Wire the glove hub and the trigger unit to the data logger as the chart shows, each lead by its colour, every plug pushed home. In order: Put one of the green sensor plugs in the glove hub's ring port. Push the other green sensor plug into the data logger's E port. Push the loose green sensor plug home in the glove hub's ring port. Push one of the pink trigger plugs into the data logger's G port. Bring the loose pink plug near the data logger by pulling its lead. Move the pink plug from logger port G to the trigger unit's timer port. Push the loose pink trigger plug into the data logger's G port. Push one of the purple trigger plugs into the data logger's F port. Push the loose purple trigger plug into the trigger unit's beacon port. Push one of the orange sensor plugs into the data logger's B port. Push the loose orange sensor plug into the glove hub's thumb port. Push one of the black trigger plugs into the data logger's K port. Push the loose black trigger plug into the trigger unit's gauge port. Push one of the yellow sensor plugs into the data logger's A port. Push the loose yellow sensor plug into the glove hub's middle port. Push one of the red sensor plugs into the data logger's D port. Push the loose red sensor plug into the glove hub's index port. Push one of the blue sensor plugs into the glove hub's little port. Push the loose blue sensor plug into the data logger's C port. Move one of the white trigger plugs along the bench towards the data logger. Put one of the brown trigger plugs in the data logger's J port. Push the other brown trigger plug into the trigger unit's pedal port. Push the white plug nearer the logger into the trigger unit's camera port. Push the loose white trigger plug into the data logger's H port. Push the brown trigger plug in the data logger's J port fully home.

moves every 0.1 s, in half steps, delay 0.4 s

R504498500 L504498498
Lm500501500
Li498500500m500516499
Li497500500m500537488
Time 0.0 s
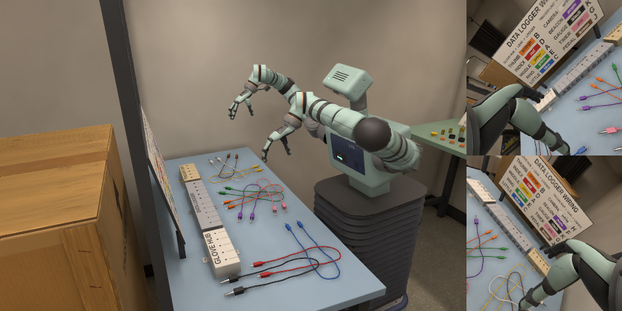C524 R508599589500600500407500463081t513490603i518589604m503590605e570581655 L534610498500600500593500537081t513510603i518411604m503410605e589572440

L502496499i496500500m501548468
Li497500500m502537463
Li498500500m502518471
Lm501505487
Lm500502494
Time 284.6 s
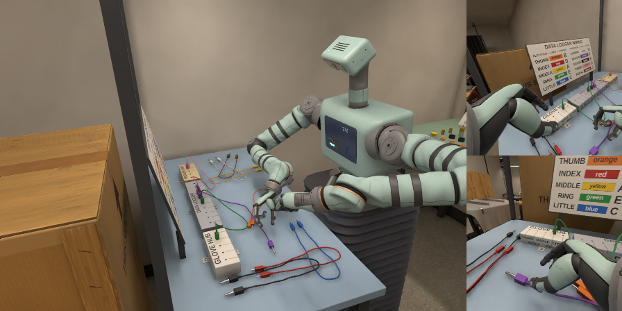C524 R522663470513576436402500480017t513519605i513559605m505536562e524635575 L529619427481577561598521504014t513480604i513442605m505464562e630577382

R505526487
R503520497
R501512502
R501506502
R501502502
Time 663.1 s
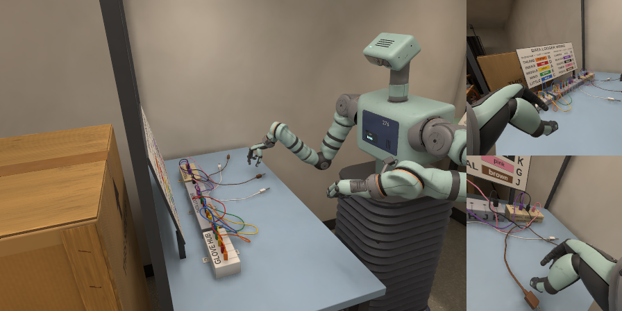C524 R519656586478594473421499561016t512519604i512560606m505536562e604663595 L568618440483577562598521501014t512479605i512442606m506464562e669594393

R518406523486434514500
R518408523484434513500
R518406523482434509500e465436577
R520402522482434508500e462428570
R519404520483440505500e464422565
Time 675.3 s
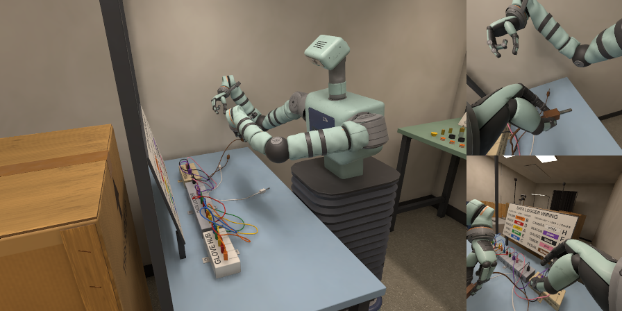C524 R483601616518577439416479449016t512520604i512560606m505536562e538630653 L506625588532592520548503412004t514473604i513451605m506462552e535600494

L506522508496520554500
L506522508498520553500i502511496
L504522509502518551500
L504524509503516550500
L503524507505516550500
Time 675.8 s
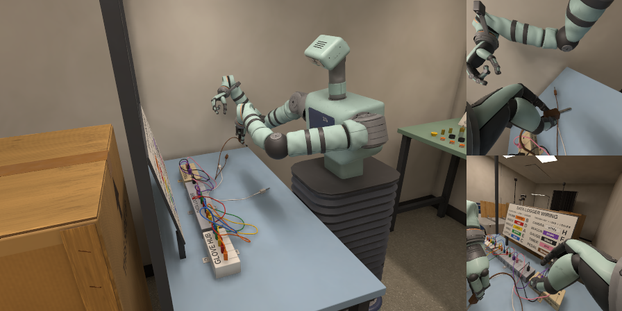C524 R483601616518577439416479449016t512520604i512560606m505536562e538630653 L505630591487599510525513404004t514473604i513450606m506462552e535601494

L502522506508514546500
L503516503508510536500
L503508503507506521500t500488496i502512496
L503502501503502512500t500489496i502511496
hold
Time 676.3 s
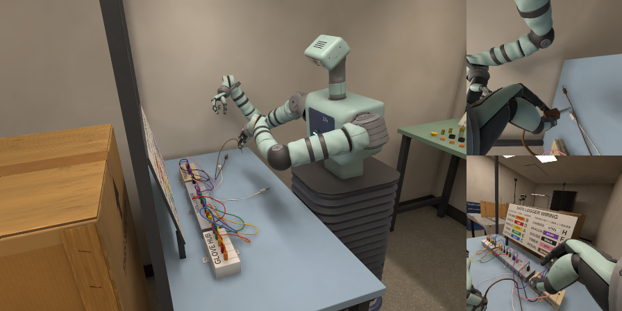C524 R483601616518577439416479449016t512520604i512560606m505536562e538630653 L503637594445581519500523403004t514473605i513451605m506462552e538612491

L502498499500500500500
Lt500489497
hold
L504496498
Le496490500
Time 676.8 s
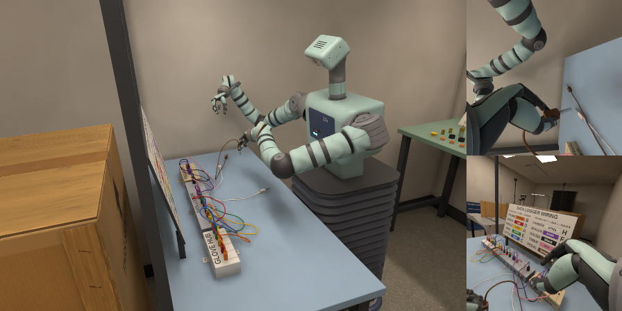C524 R483601616518577439416479449016t512520604i512560606m505536562e538630653 L503638594437575523495525403004t514473604i514451605m506462552e539616490

Le486464497
Le480436498
Lt501488496i502512496e480424499
Lt501485495i502514495e484424504
R504496498 L504486498t501483494i502516493e489436505
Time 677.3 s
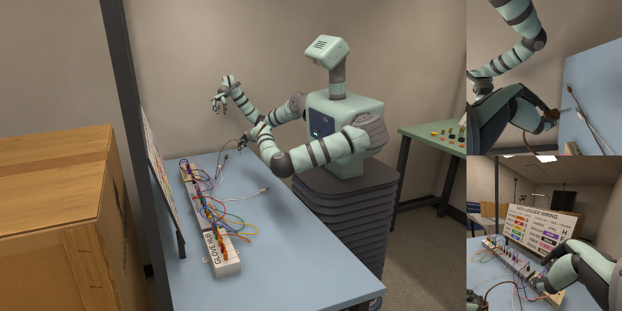C524 R483601616518577439416479449016t512520604i512560606m505536562e538630653 L503638595437575523495526403005t514473604i514451605m506462552e538613489

L504470498t502481493i503519492e493452503
L504444498t501483494i503517493e494448502
L506414500t501489497i502510497e496428502
L506396500e501412502
L509390501e506406504
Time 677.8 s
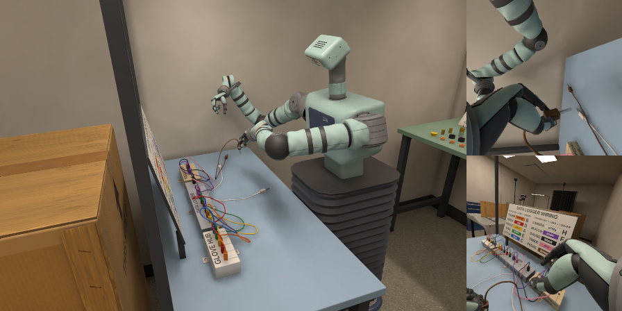C524 R483601616518577439416479449016t512520604i512560606m505536562e538630653 L503636595437575523495526403004t514473604i513451605m506462552e534596490

L509386501i502511496
L506386500
L506388500
L507388501
L506392500
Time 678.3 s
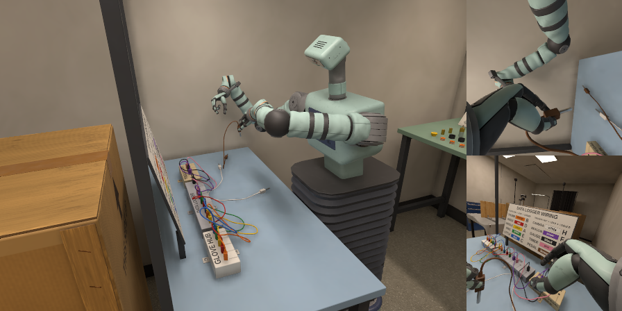C524 R483601616518577439416479449016t512520604i512560606m505536562e538630653 L504608595437575523495525403004t514473604i514450606m506462552e535572489

L506400500
L504408500
L504412500
L504412500
L504414500
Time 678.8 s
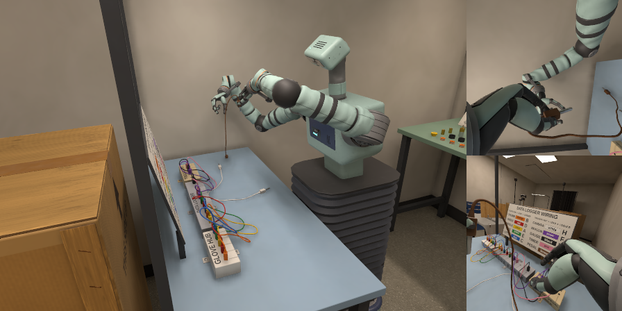C524 R483601616518577439416479449016t512520604i512560606m505536562e538630653 L505579595438575523495525403004t514473605i514450606m506462552e543550490

L504414500t501487496i502514495
L504414500t501484495i502516494
L504414500t501482493i502518492
L504414500t502480492i503520491
L504416500t502478491i505522490
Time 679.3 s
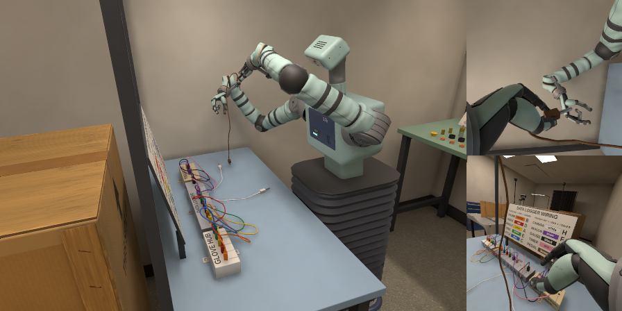C524 R483601616518577439416479449016t512520604i512560606m505536562e538630653 L506555596438575523495525403004t514473605i514450606m506462552e548542494

L504420500t502477490i505523489e529474540
L504434500e532472535
L504452500e528480525
L504472498e516488517
L503488497t501481492i504520491e506498508
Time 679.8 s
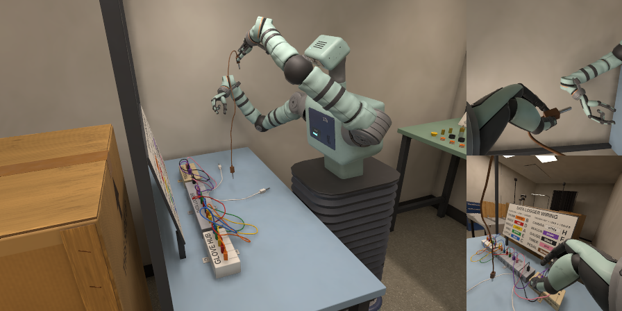C524 R483601616518577439416479449016t512520604i512560606m505536562e538630653 L506532597438575523495525403004t514472604i513451605m506462552e554536503

Lt500488496i502513495
Lt500490497i502511496
hold
hold
hold
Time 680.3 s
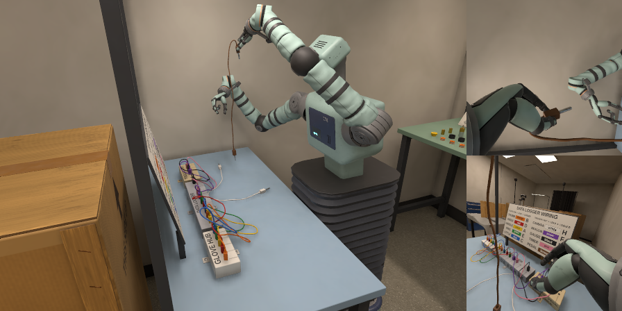C524 R483601616518577439416479449016t512520604i512560606m505536562e538630653 L506526597438575523495525403004t514473604i513451605m506462552e558532506

hold
L505496496
hold
L506498498
hold
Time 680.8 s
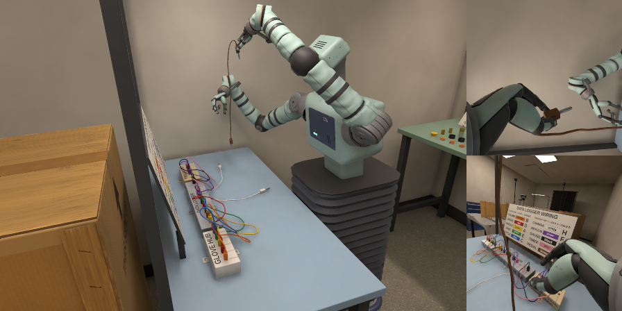C524 R483601616518577439416479449016t512520604i512560606m505536562e538630653 L506526597437575523495525403005t514473604i513451605m506462552e558532506

hold
hold
hold
hold
hold
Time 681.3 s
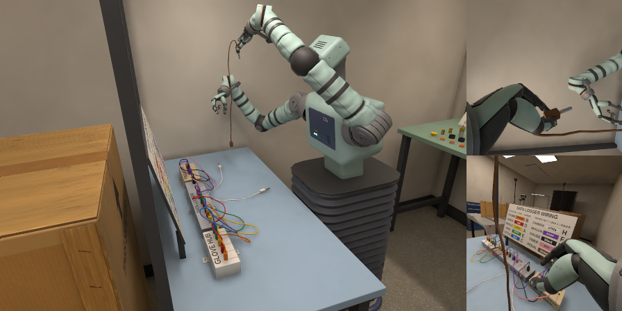C524 R483601616518577439416479449016t512520604i512560606m505536562e538630653 L506526597438575523495525403005t514473604i513451605m506462552e558532506

hold
hold
hold
hold
hold
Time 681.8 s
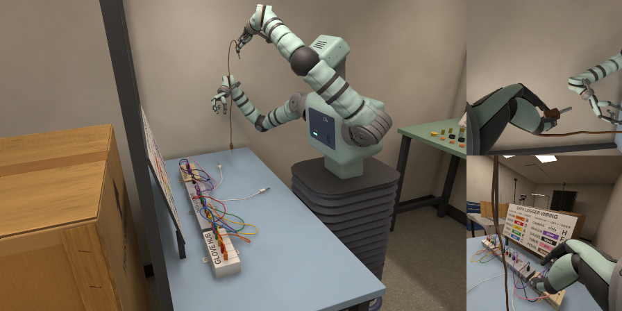C524 R483601616518577439416479449016t512520604i512560606m505536562e538630653 L506526597438575523495525403005t514473604i513451605m506462552e558532506

hold
hold
hold
hold
hold
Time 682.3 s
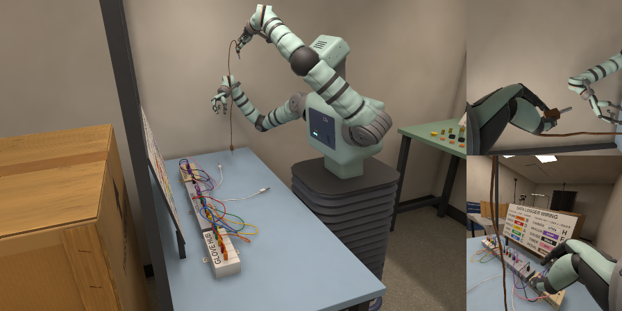C524 R483601616518577439416479449016t512520604i512560606m505536562e538630653 L506526597438575523495525403005t514473604i513451605m506462552e558532506

hold
hold
hold
L512502493498504501500
L521508489497508499500
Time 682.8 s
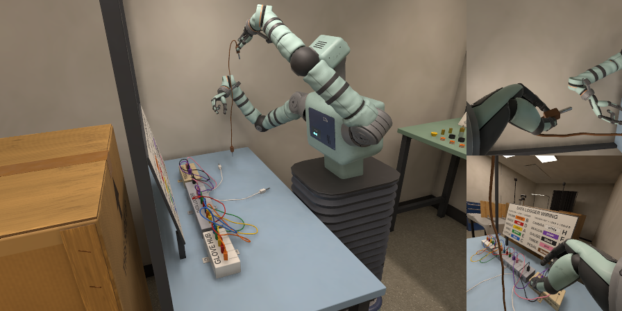C524 R483601616518577439416479449016t512520604i512560606m505536562e538630653 L506526597438575523495525403005t514473604i513451605m506462552e558532506

L534514484494514496500
L545520479490520496500t499487496i502512496
L547526478488522498500t499485495i502514495
L543530478490522497500t500482494i503516494
L521538478492516497500t502481493i504519492
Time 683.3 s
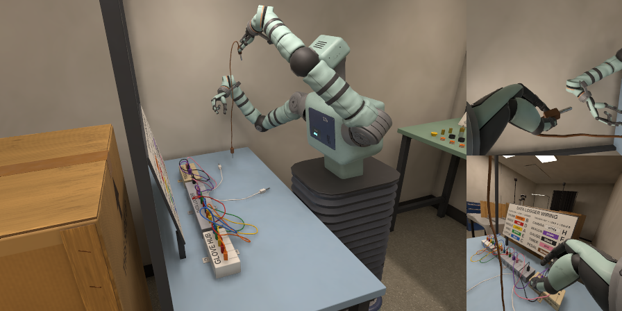C524 R483601616518577439416479449016t512520604i512560606m505536562e538630653 L510528595440576525490523403005t514473604i513451605m506462552e557532501

L493548479492508497500t503479491i504521490
L466554481495500498500t503477490i504523488
L451558481497496499500t503480492i504520491e477530486
L447562481498494501500t502487496i502513495
L446562479498494501500t502490497i501510496
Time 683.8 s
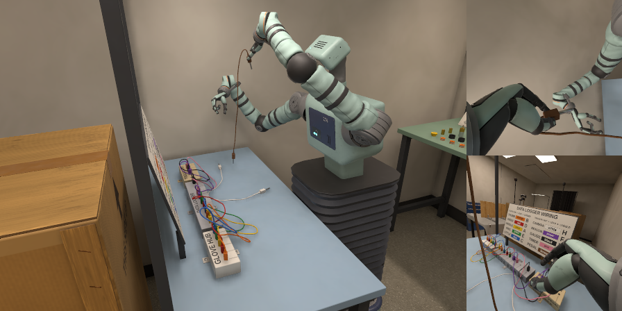C524 R483601616518577439416479449016t512520604i512560606m505536562e538630653 L517539590445579527475515404004t512472604i513451605m506462552e551537492

L451568477498492501500
L458576472498488501500
L463586463496484502500
L470594458497482503500t501488496i502512496e492518464
L473596455497480503500t501486495i502514495e496516463
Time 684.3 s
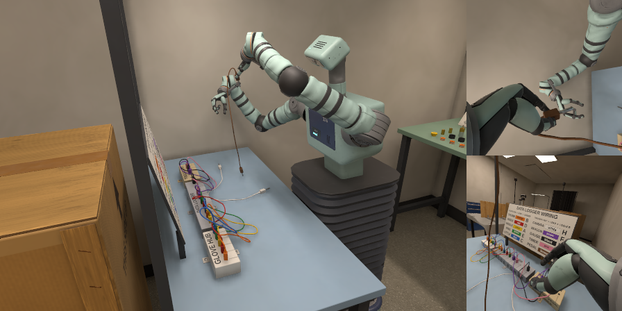C524 R483601616518577439416479449016t512520604i512560606m505536562e538630653 L501557584444580522480513403004t513473604i513450605m506462552e545546487

L473596455495480504500t501483494i503517493
L471598456494480502500t502481493i504519492
L472598458496480502500t502479492i504521491
L472598458496480502500t503477490i505523489
L472594458494482502500
